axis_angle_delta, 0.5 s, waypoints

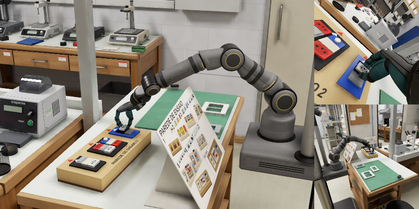R 635 194 87, 3 2 -100, 99 -11 3, 19, tips 12 24 104, 17 55 105, 3 56 105. Base. Camera 19 1576 793, 30 -88 -38, -95 -32 0

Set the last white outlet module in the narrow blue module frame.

position: -0.1 0.0 0.0; gripper: 2.7; thumb: 0.0 -0.3 0.0; index: 0.0 0.5 0.0; middle: 0.0 0.3 0.0
base: 0.0 0.0 0.0
